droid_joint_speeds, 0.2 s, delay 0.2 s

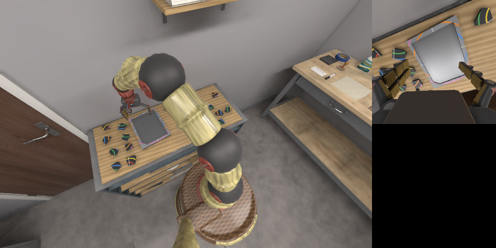R joints -20 21 28 80 0 50 37, 623 215 135, 1 0 -100, -30 -96 0, 132. Torso joints 274. Base. Camera 40 163 870, 46 -23 -86, -44 -90 0

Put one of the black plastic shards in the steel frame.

[-0.42, 0.14, -0.06, -0.16, 0.01, 0.09, 0.40, 0.00, 0.000, 0.000, 0.000, 0.00]
